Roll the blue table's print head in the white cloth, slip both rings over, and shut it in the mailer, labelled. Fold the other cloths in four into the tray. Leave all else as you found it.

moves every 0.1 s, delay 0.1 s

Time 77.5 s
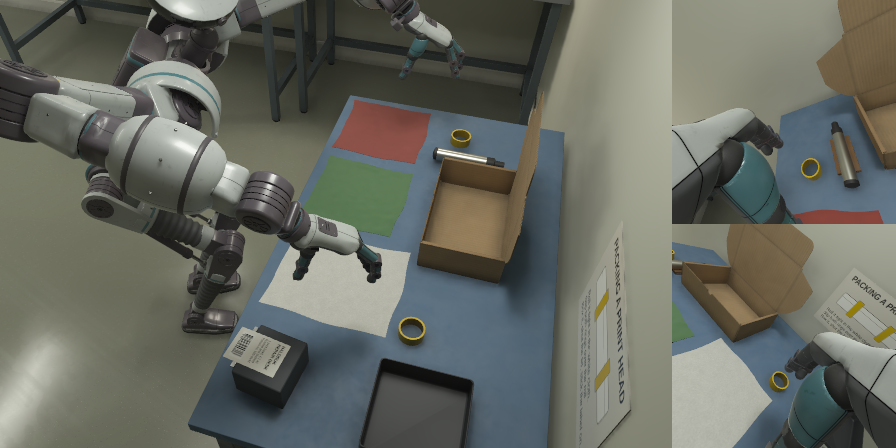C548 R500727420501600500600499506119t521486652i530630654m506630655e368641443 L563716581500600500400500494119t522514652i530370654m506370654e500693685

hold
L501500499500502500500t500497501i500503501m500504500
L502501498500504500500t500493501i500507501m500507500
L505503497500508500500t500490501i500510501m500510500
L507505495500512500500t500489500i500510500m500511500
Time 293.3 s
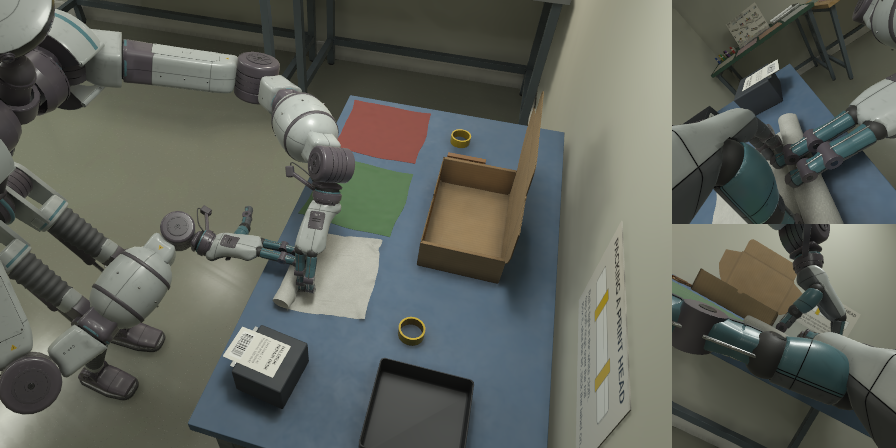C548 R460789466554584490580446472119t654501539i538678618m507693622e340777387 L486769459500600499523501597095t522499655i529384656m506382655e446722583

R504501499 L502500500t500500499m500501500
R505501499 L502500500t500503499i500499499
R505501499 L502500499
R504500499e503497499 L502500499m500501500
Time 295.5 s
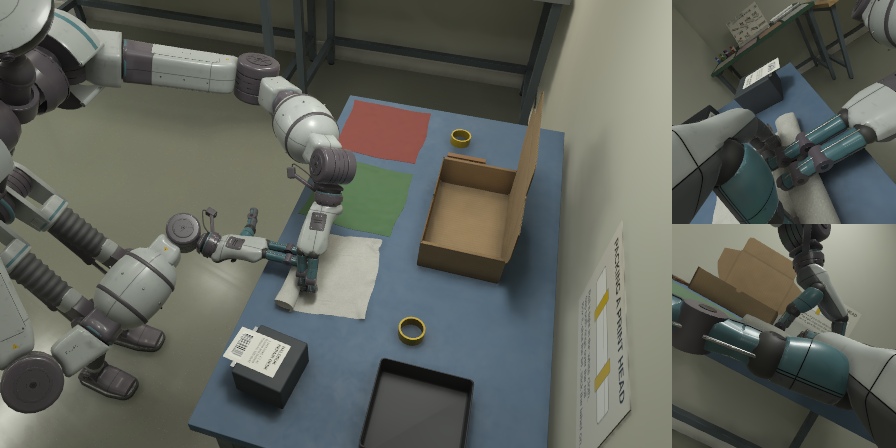C548 R463789465554584490579446472119t654501539i537678619m507693622e342776387 L486770459500600499523501597094t521500653i529385655m506386655e446723583

Li501501500m500501500
hold
Lt500499500
Li500501500
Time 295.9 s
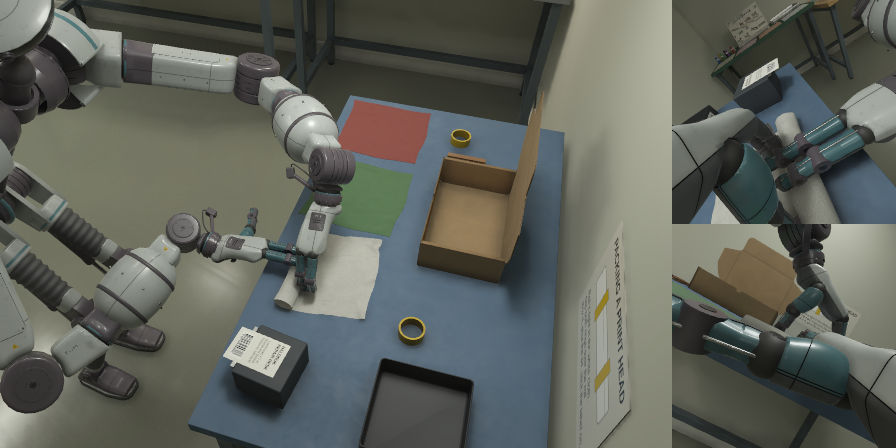C548 R463789465554584490579446472119t654501539i538678619m507693622e342776387 L486770459500600499523501597093t521500653i530386655m506386655e446723583

Lm500501500
hold
Lt500499500
Li500501500
hold
R501500500 Lt500503500i500498500m500497500
L501499500t500506500i500493500m500493500
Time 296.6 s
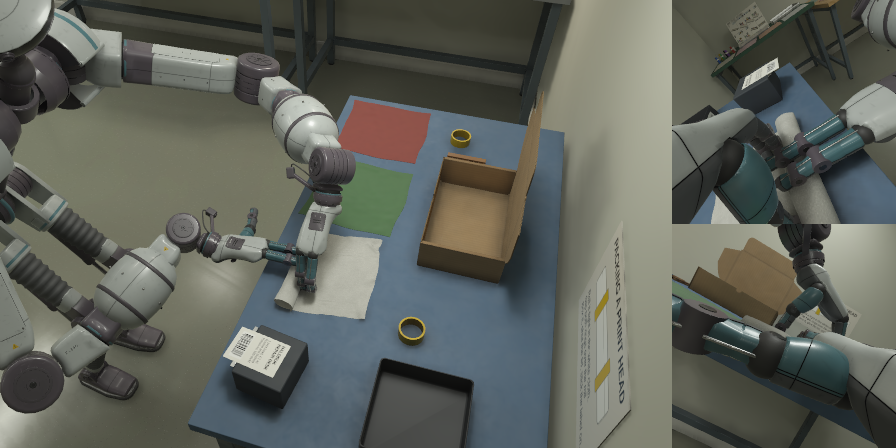C548 R463789465554584490579446472119t654501539i538678619m507693622e342776387 L486770459500600499523501597091t521498653i530387655m506387655e446723583

R502501500 L502499499t500508500i500491500m500491500
R502501499 L503498499i500493500m500493500
R503501499
R504501499 L502499499
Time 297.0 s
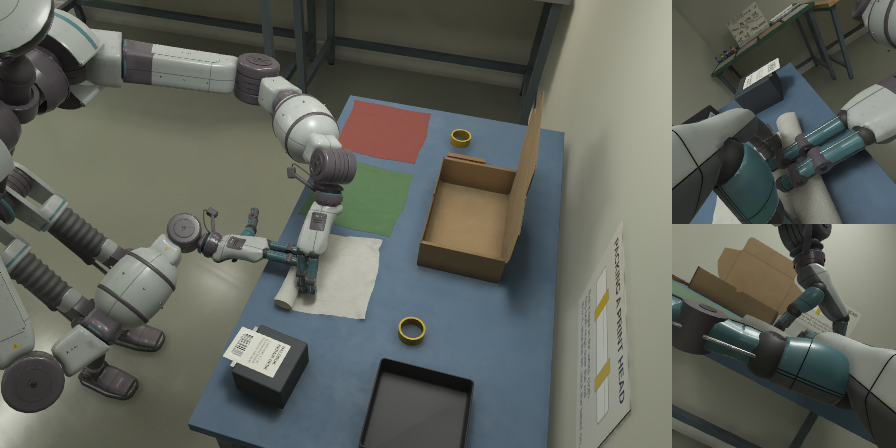C548 R464789465554584490579446472119t654501539i537678619m507693622e342776388 L487770458500600499523501597108t521507653i530377655m506378655e446722582

R504501499 L502499499
R504501498 L503499499
R504501498 L503499499
R504501499
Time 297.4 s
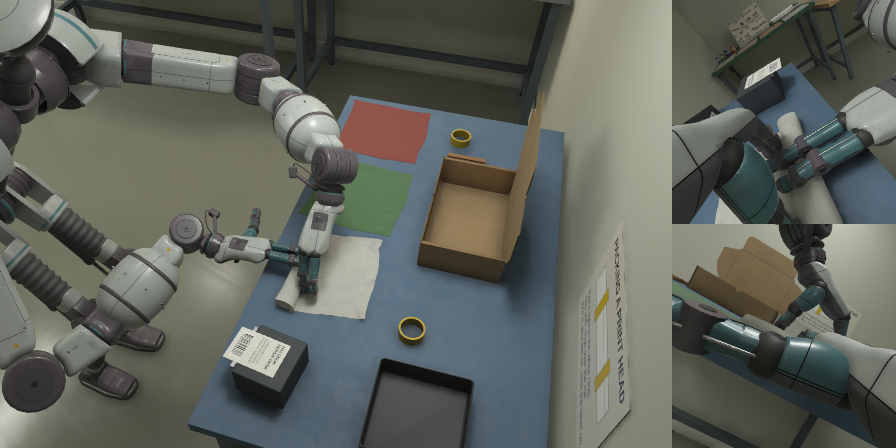C548 R466789465554584490579446472119t654501539i538678619m507693622e343776388 L488769458500600499523501597109t521507653i530377655m506377655e446722582

R504501499 L502500499
R504501499 L502500500
R504501499 L503500500
R504501499
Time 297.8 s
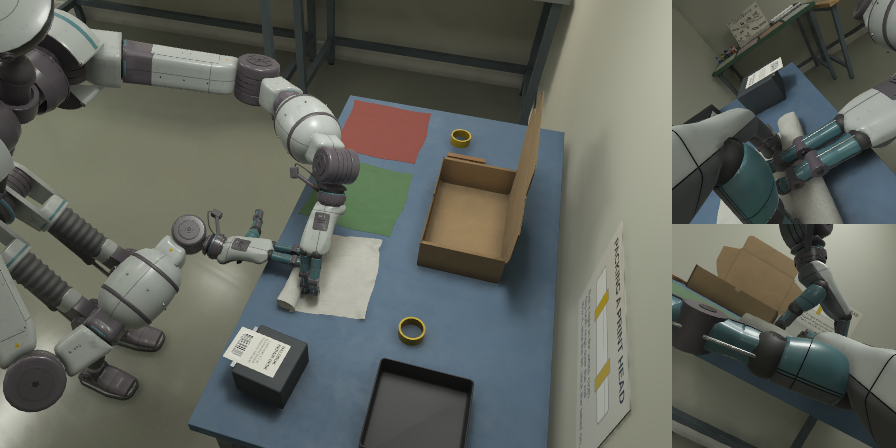C548 R467790464554584490579446472119t654501539i537678619m507693622e344776388 L489769458500600499523501597109t521507653i530377655m506377655e446722581

R503501499 L501500499
R502501499 L501500499
hold
hold
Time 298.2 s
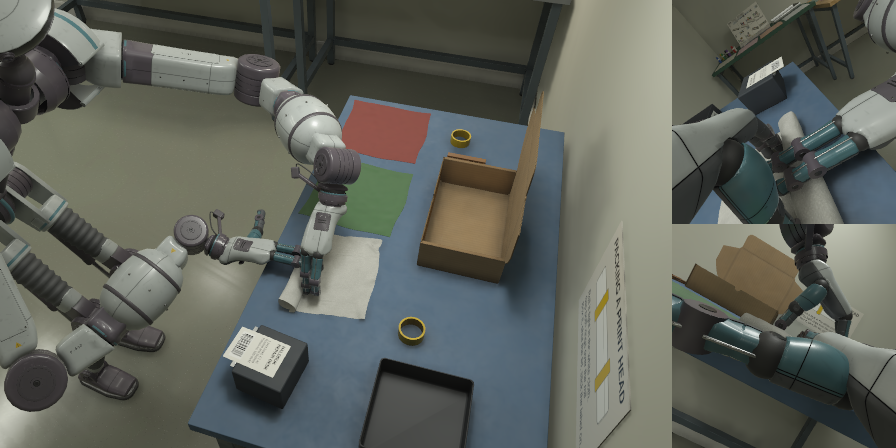C548 R468790464554584490579446472119t654501539i538678619m507693622e344776388 L489769458500600499523501597109t521507653i530377655m506377655e446722581

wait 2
R501501500 L501499500
R502501499 L502499500
R504501499 L504499499
R505501498 L506499498
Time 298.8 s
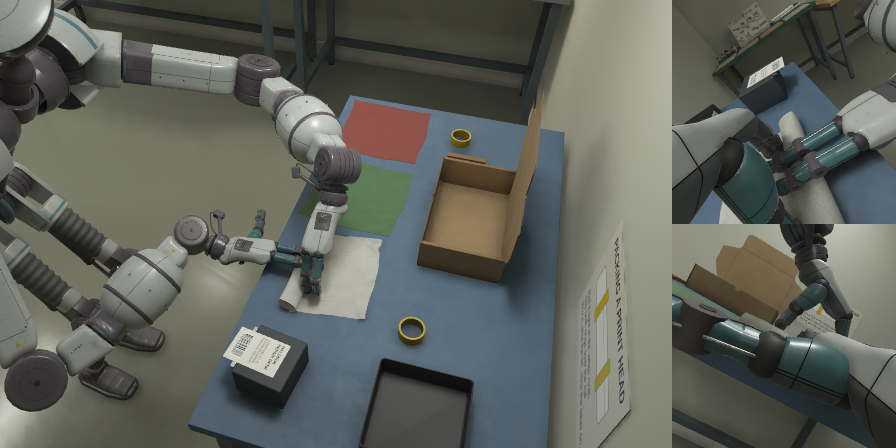C548 R469790464554584490579446472119t654501539i538678619m507693622e344776388 L490769458500600499523501597109t521507653i530377655m506377655e446722580

R506501498i500499501e505497499 L507498498
R507501498i500498502 L507498498e502495496
R507501498i500499501 L507498498
R507501498 L507498497
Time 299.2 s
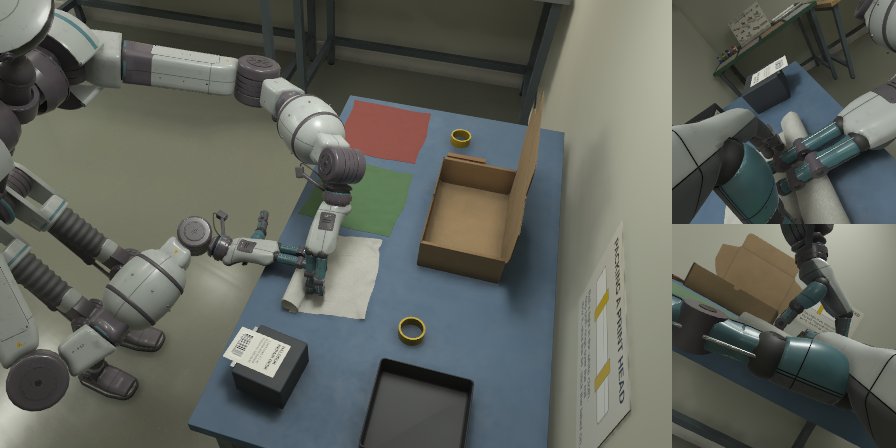C548 R471790463554584490579446472119t654501539i538677620m507694621e346775388 L492768457500600499523501597109t521507653i530377655m506377655e447721578

R507502498 L506499497
R507502498 L506499497
R507502499 L507499498
R506502499 L507499499
